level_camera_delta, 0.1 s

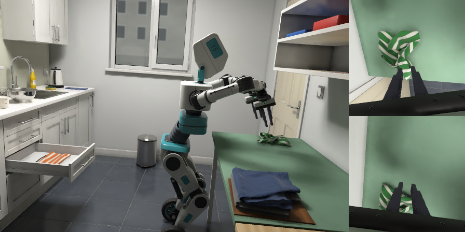R 648 381 1774, 34 94 -1, -94 34 2, 24. L 655 381 2017, 34 94 -2, -94 35 3, 24. Base. Camera 1353, 1 20 98, 100 -7 0

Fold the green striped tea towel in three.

R500500500 L507506522492501500510 B500500500
